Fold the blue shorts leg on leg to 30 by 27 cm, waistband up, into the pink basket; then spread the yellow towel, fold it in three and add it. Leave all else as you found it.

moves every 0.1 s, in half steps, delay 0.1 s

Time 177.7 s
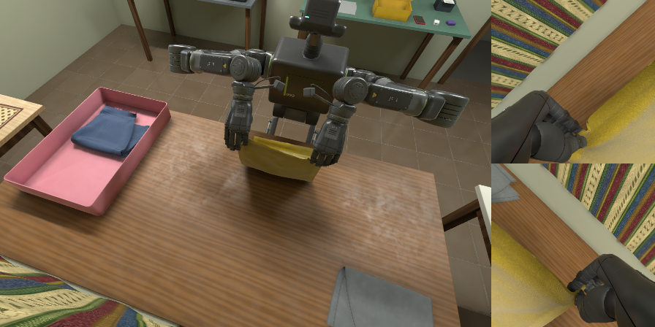C556 R503650373500600500483500401000t508560614i521551625m503567629r488581622l473583609e448623447 L559651356499600500540500592000t519462625i521447626m503450627r487453621l472451609e648617379

hold
hold
hold
hold
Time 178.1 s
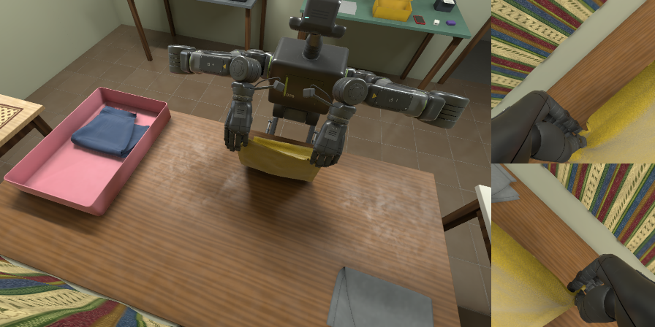C556 R503650374500600500483500401000t508560614i521551625m503567629r488581622l473583609e448623447 L559650356499600500540501591000t519462625i521447626m503450627r487453621l472451609e648617379

R502498501 L502498501500500500500
hold
R500500503 L502500501
R497510497 L500510497
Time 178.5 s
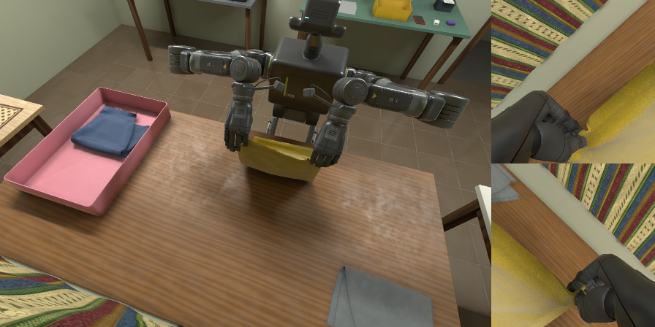C556 R503650373500600500483500401000t508560614i521551625m503567629r488581622l473583609e448623447 L559650356499600500540501592000t519462625i521447626m503450627r487453621l472451609e648617379

R495518493 L498518490501500498500
R493524489503500500500 L496522486
R492526488 L495524483
R492528488 L495528483501500498500
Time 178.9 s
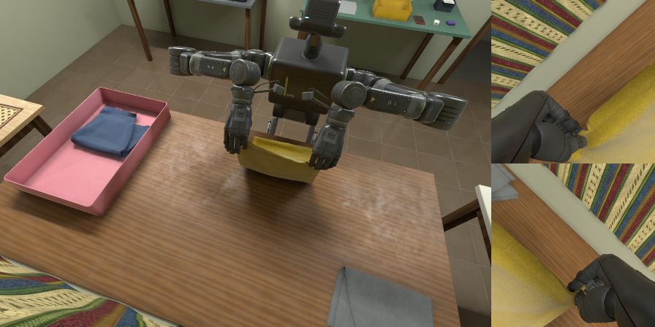C556 R502653372500600501483501401000t508560614i521551625m503567629r488581622l473583609e448625446 L558653354499600500540500592000t519462625i521447626m503450627r487453621l472451609e647619378

R493528487501500498500 L497530482504500498500
R491532485 L495532481
R489534481503500500500 L495532478
R489536481 L493534477501500498500
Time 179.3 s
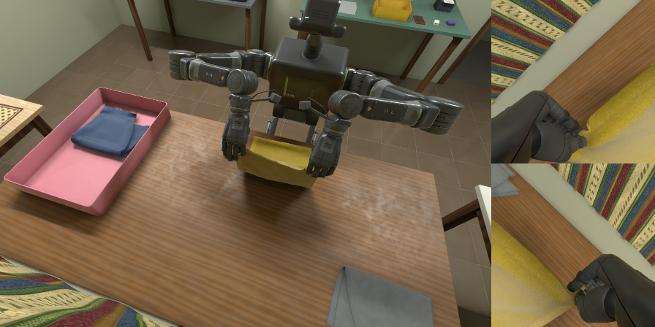C556 R501659368501600501483501401000t508560614i521551625m503567629r488581622l473583609e448628444 L556658350500600502540498591000t519462625i521447626m503450627r487453621l472451609e645622377

R488538480503500500500 L493536477
R489538478503500500500 L493538474504500498500
R488540477504500498500 L493540474
R489540476 L493540471504500498500e486516492
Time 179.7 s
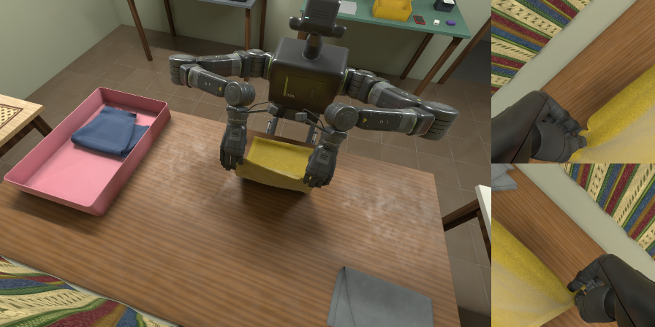C556 R499666364501600504483504402000t508560614i521551625m503567629r488581622l473583609e448632442 L554665345500600504540496591000t519462625i521447626m503450627r487453621l472451609e643626375

R487544474503500500500 L493542471
R487544474503500500500e504514488 L494542469503500497500
R487544474504500498500 L493544471
R488542473504500498500 L492544468504500498500
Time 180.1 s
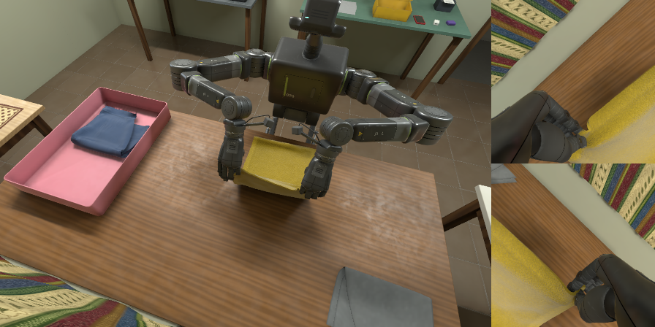C556 R497674358502600506483506402000t508560614i521551625m503567629r488581622l473583609e449634440 L553673339502600506540494591000t519462625i521447626m503450627r487453621l472451609e640629373

R487544472 L491544467
R487544469503500500500 L492544465504500498500
R487544469506500499500 L492544465504500498500
R487542469506500499500 L492542465504500498500
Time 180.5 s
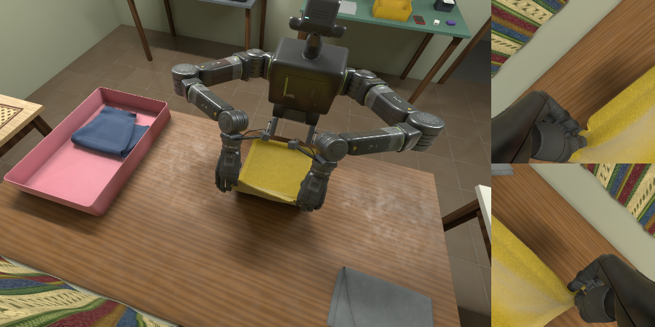C556 R495682352503600508483508402000t508560614i521551625m503567629r488581622l473583609e451639436 L550681332502600509541491591000t519462625i521447626m503450627r487453621l472451609e636634371

R487542469506500499500 L492544465504500498500
R485542467 L492542465504500498500
R488540467504500498500 L493542467e472518493
R487540469 L492540468503500497500
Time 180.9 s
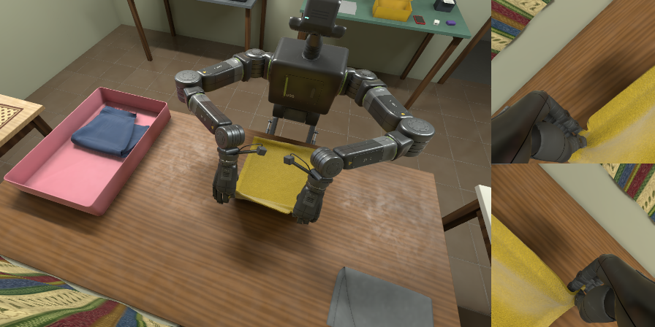C556 R493690345503599511483512402000t508560614i521551625m503567629r488581622l473583609e454643431 L548689325503599512540488591000t519462625i521447626m503450627r487453621l472451609e631638370

R488538470504500498500 L492542468503500497500
R487538472 L492540468504500498500
R487536472503500500500e522514476 L494538469504500498500
R488536473503500500500 L494538472504500498500
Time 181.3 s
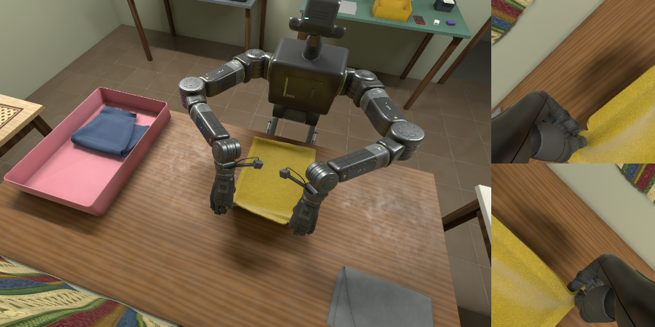C556 R491696340505599514483514403000t508560614i521551625m503567629r488581622l473583609e457646428 L546696320504599514540486590000t519462625i521447626m503451627r487453621l472451609e627641369

R489534476504500498500 L496536473
R489534478504500498500 L496536476503500500500
R491532480 L496532476504500498500
R491530480503500500500 L495530478
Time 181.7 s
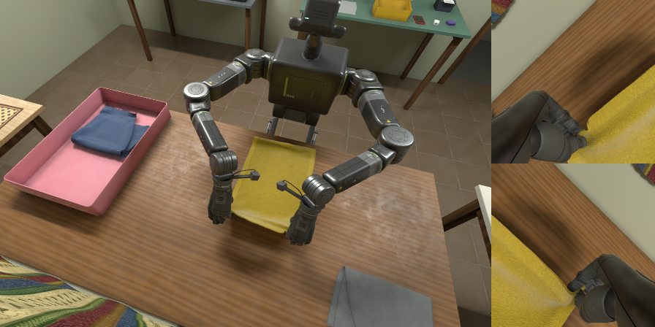C556 R489704334506598517483517403000t508560614i521551625m503567629r488581622l473583609e462649423 L544703314505599517540483590000t519462625i521447626m503451627r487453621l472451609e620646368

R489530481503500500500 L496528479
R490528484504500501500 L497528482501500498500
R491524485503500500500 L498526483504500498500
R493522487503500500500 L498522486
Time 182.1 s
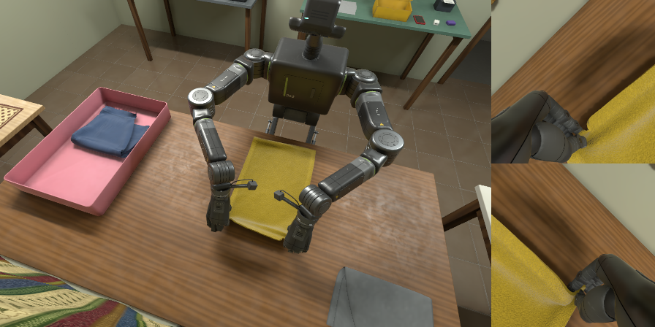C556 R488709330506598519483520403000t508560614i521551625m503567629r488581622l473583609e466652420 L543708310506598518540481589000t519462625i521447626m503451627r487453621l472451609e614650369

R495518491 L500520490t503453471
R495510496 L502512494
hold
hold
